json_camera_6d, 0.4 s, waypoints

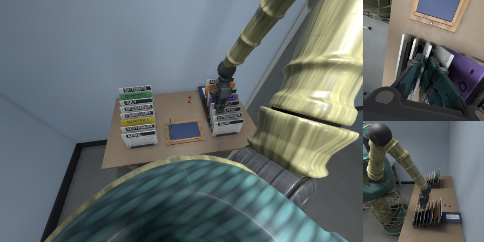R 230 -79 763, 4 76 64, -16 -63 76, 13. Base. Head -30 54. Camera 1476, 0 -59 -81
{"arm": {"position": [0.230, -0.079, 0.763], "rotation": [-0.987, 0.132, -0.096, -0.159, -0.632, 0.758], "gripper": 0.013}, "base": [0.000, 0.000, 0.000], "head": [-0.525, 0.942]}

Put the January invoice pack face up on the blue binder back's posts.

{"arm": {"position": [0.230, -0.078, 0.763], "rotation": [-0.987, 0.132, -0.096, -0.158, -0.633, 0.758], "gripper": 0.000}, "base": [0.000, 0.000, 0.000], "head": [-0.524, 0.942]}
